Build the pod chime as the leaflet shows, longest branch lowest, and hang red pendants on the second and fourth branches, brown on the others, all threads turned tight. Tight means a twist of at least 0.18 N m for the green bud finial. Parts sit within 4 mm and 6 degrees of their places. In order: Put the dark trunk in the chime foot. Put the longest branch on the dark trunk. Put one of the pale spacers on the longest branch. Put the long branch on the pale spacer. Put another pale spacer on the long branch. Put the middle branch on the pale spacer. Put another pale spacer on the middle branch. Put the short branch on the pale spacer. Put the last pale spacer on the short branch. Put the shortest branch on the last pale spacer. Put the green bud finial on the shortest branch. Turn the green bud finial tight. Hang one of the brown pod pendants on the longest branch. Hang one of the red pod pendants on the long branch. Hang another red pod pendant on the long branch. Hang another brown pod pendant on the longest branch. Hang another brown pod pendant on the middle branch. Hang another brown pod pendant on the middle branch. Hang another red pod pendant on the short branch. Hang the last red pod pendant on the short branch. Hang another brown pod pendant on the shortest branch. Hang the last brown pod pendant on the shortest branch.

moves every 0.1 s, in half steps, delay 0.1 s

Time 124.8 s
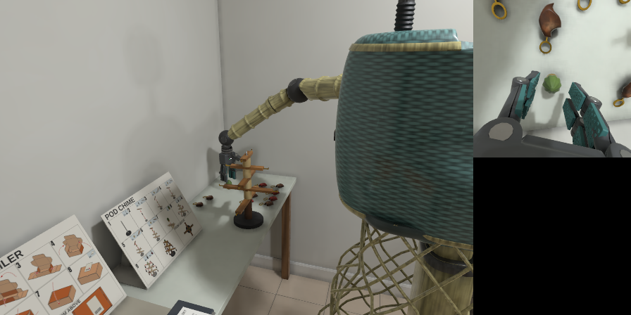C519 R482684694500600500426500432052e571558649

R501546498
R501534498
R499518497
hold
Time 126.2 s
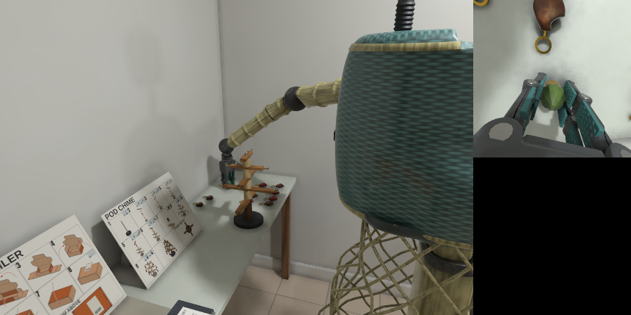C519 R482692694500600500427500432031e568565646

R502450497
R502440485502496501500
R504444465500490500500
R504438445500484500500
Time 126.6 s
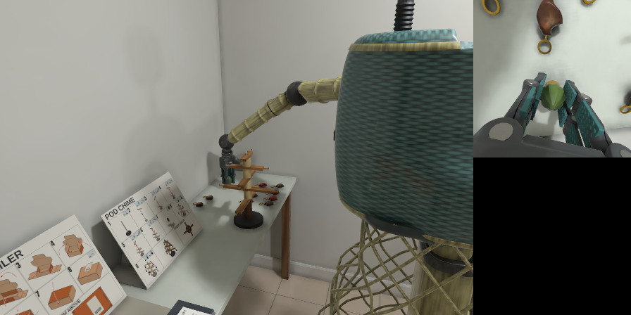C519 R482683692500600501428501431031e573555650

R505426424503478499500
R506418409503474499500e533416519
R508416403501472498500
R509416401501472498500
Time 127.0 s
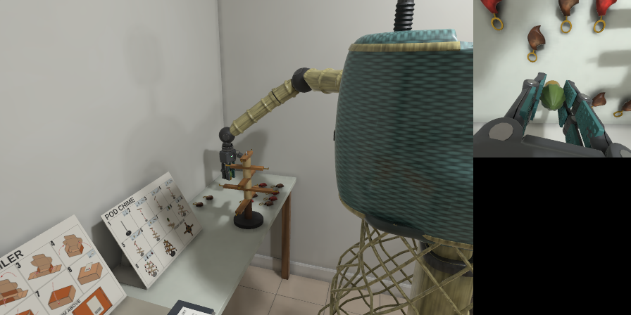C519 R483668676499600504440502420031e581538655

R509416401501472498500
R509418401501472498500
R509418401501472498500
R508418398499470497500
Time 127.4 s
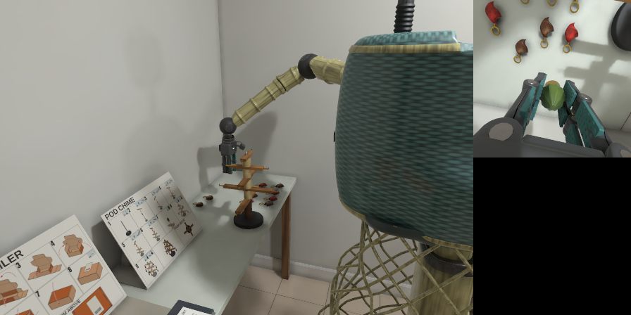C519 R486650655498600505458504409031e587525656

R508418398499470497500
R510420399499470497500
R510420402499470497500
R511418400497468498500
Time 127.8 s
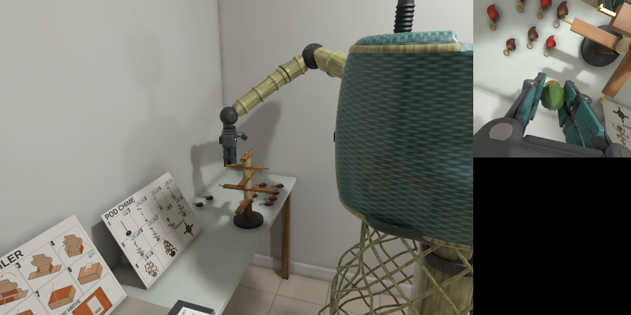C519 R488633634498600505479505402031e590515655

R510418399497468498500
R511418400497468498500
R513418401496468495500
R513422406496470495500
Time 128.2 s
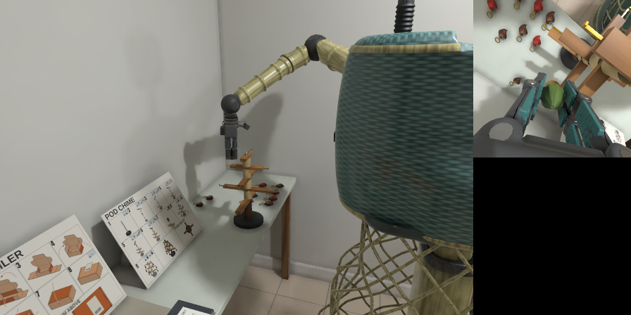C519 R490616613498600503502503400031e591505653

R511428414495472497500
R509444432497478498500
R506460453497486498500
R503480474499492497500
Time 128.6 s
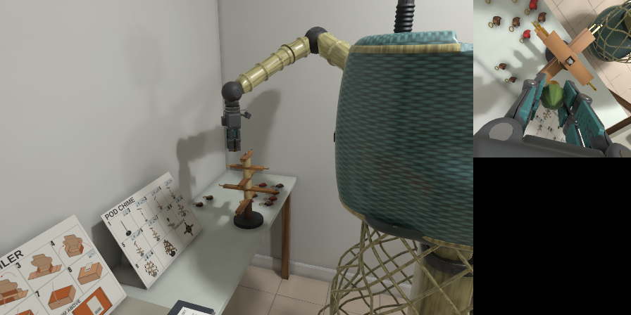C519 R493603597499600501520501402031e590499651

hold
hold
hold
R529502505497500501500
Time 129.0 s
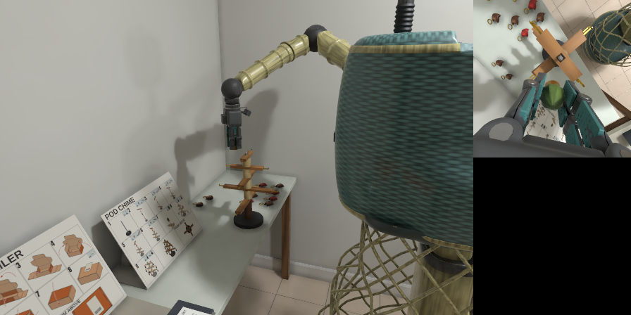C519 R493601595500600501522501402031e589499650

R558508511
R565508512
R551508511
R526510503498500499500
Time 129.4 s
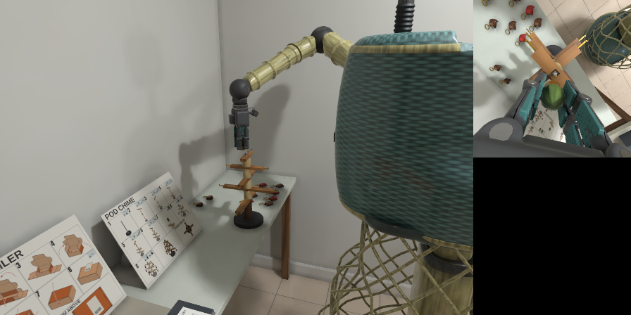C519 R504603597499600499522500402031e601501654

R505512499
R499512497
R500512500
R500514500
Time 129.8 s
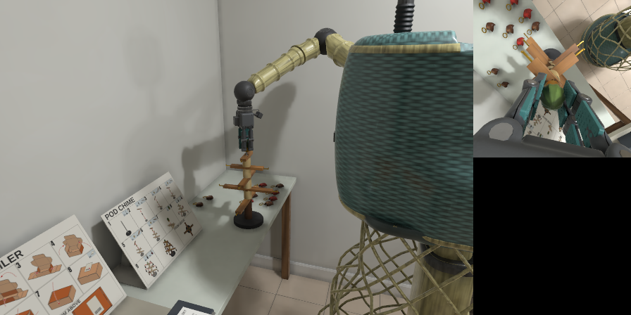C519 R505605597500600499522499402031e602503655

R500518500e495512504
R501512498e495514504
R501504498e499504502
hold
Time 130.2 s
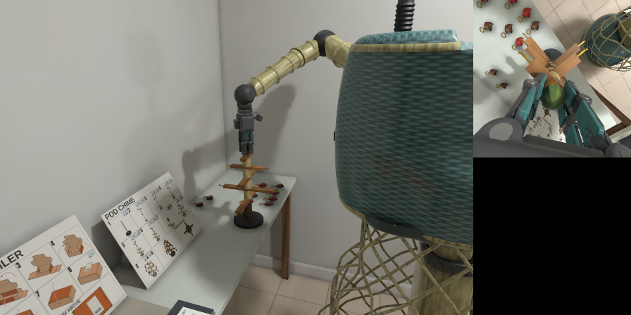C519 R505608598500600499522499402031e601504655

hold
R500500500500544500500
R500500500501588498500
R500500500499604497500
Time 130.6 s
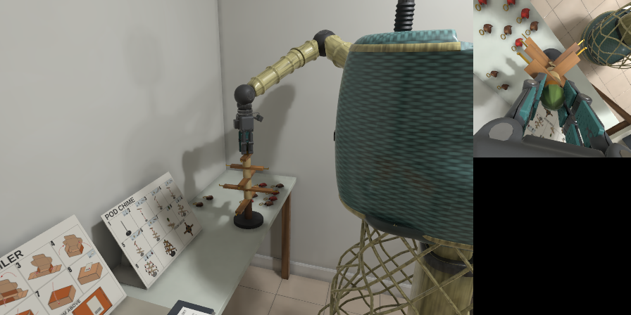C519 R505608598499600499501499400031e601503655

R499500497499604497500
R499500497501604498500e498494499
R499500497498604499500
R499500497498604499500
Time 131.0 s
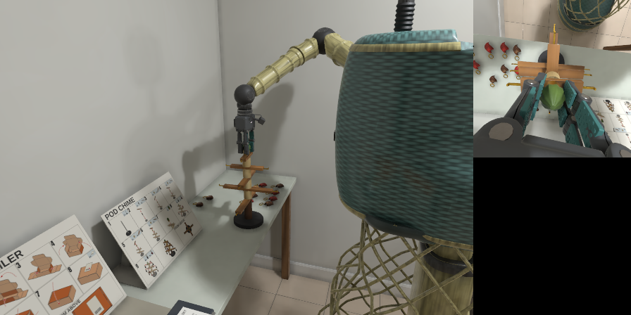C519 R505608598499600499431499428031e600502654

R499500497499604497500
R499500497499606497500
R498500496499606497500e495492497
R498500496499604497500
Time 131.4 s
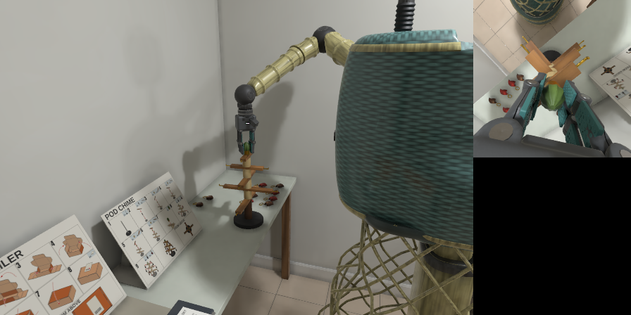C519 R506608598499600499400499497031e600500654

R498500496499604497500
R498500496499604497500
R498500496499604497500e493490496
R498500496499594497500
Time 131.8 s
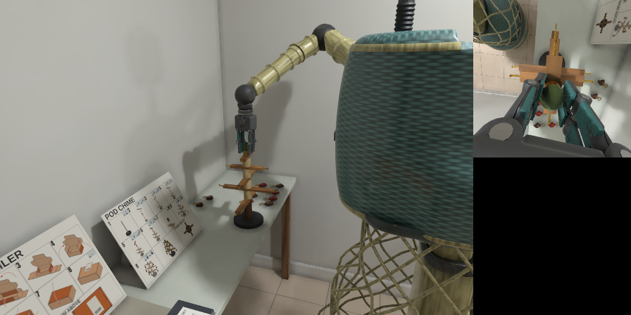C519 R506608598499600499427500568031e599497653

R497500498498568499500
R497500498498546499500
R495500497498536499500
R495500497498534499500
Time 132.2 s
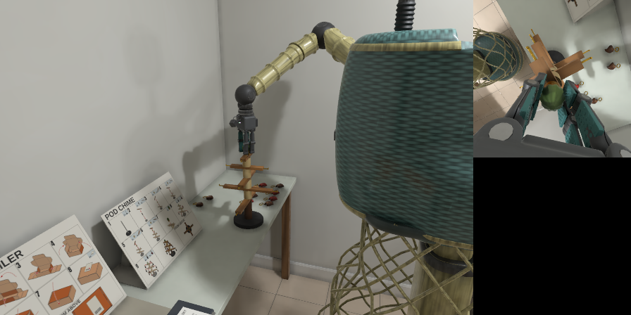C519 R506608598499600499466500594031e598495652

R497500498498534499500
R497500498498538499500
R497500498498562499500e498498499
R497500498498588499500
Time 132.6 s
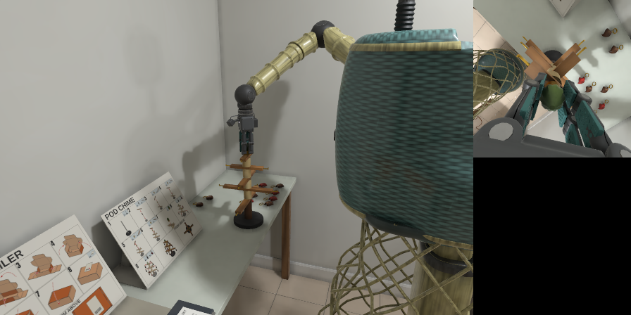C519 R506608598500600499494501600031e598494651

R497500498498602499500
R497500498498602499500
R496500500498582499500
R496500500498554499500
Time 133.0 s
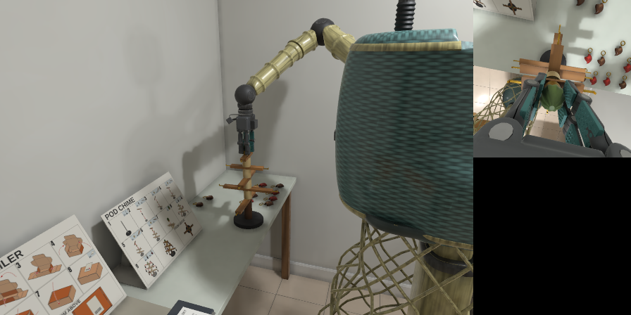C519 R506608598500600499561501579031e596491650

R496498500500538500500
R496500500500534500500e498500499
R496500500500534500500
R496500500500534500500
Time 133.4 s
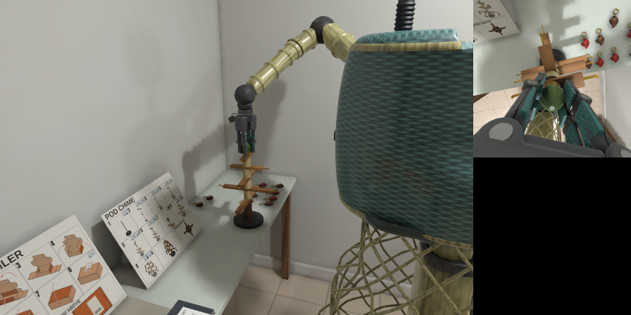C519 R506608598500600499582501557031e596490649

R496500500500550500500
R496500500500578500500
R496500500499598497500
R496500500499604497500e492484491
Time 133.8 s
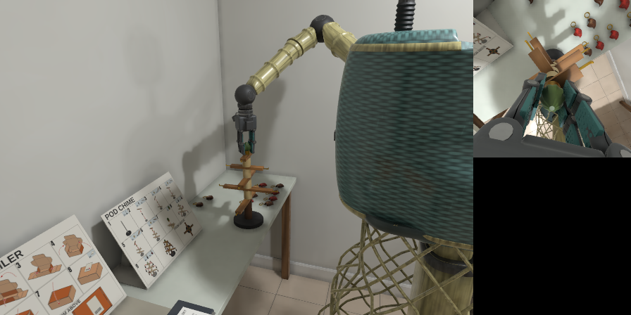C519 R506608598499600499599501514031e595487648

R497500501499604497500
R498498499499604497500
R498498499499592497500
R498498499499552497500
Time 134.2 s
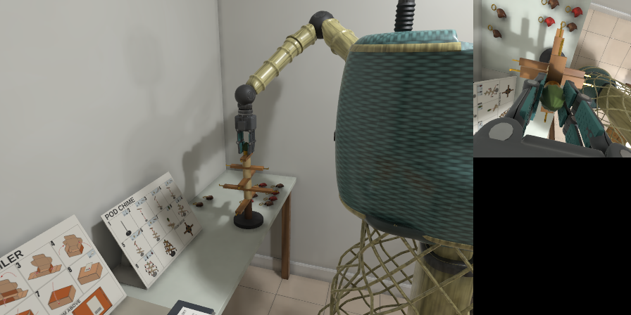C519 R506608598499600499581500442031e593483645

R498498499499518497500
hold
hold
R498500499500498500513
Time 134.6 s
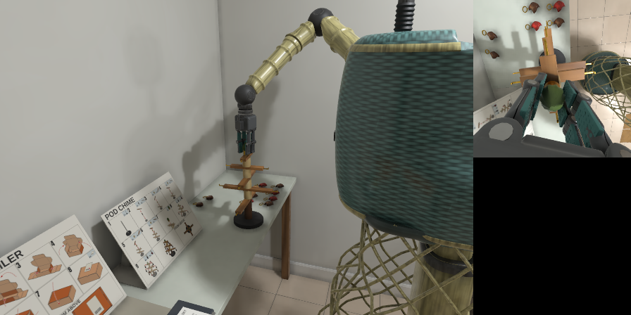C519 R506608598499600499571500430030e593482645

R498500499500490500500
R498500499498454499500
R501498498500418500500e510524515
R503500499500398500500
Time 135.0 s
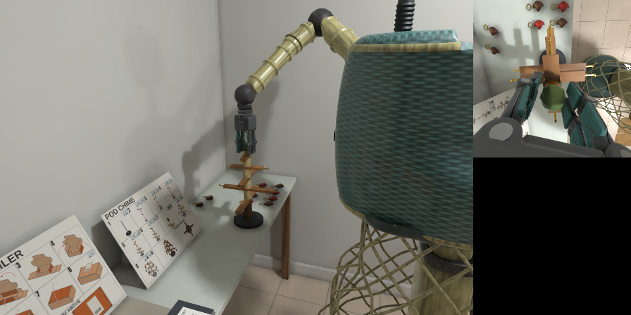C519 R505608598499600499585500448044e594485646

R501500498500394500500
R498500499501394503500
R498498499501394503500e517536519
R501500498501394503500
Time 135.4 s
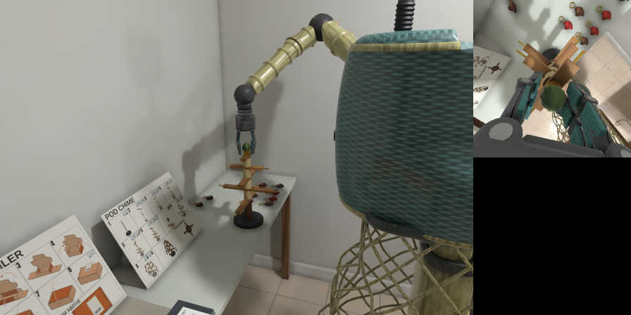C519 R505608598499600499597501523044e596490649

R502500501499394502500
R500500500499394502500e507520508
R499500497502394501500
R499498497501394503500
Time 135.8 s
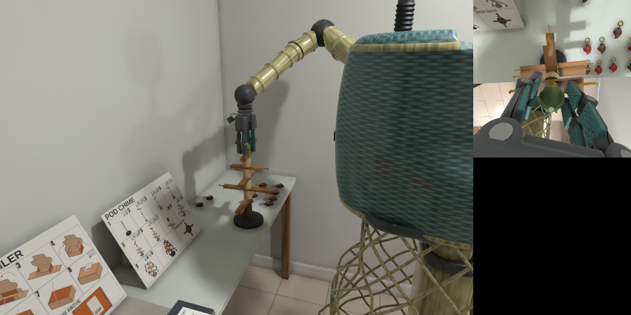C519 R505609598500600499552501585044e598495651

R501498498501394503500
R500500500499394502500e505518507
R500500500500394500500
R498500499502394501500
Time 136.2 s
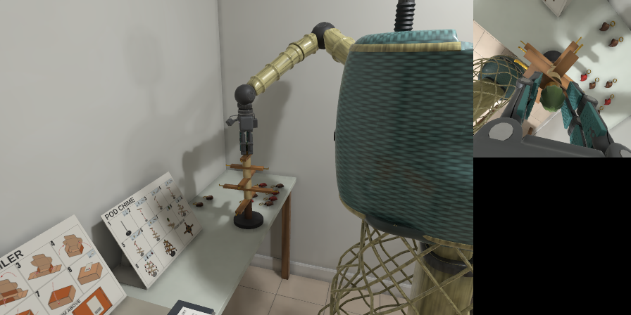C519 R506608598500600498476501597044e599498653

R499500497501394503500
R501500498501394503500
R501500498499396502500e506516506
R500500500500398500500
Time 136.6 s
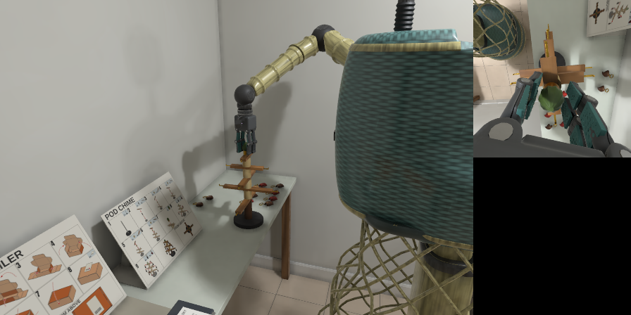C519 R506608598499600499414500552044e600500654

R498500499502398501500
R498498499501398503500
R501498498499400502500
R501498498500400500500
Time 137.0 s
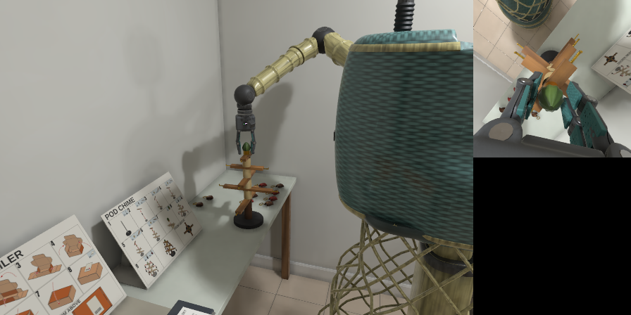C519 R505608598499600499402499479044e600502654

R500500500502398501500e501516505
R498500499501398503500
R501500498499398502500
R501500498501400503500
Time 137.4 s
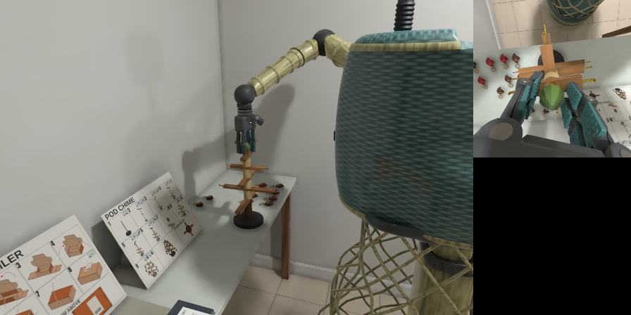C519 R505608598499600499443499418044e601504655

R499500497501400503500
R499500497502398501500
R500500500502406501460
R500498500500442500460
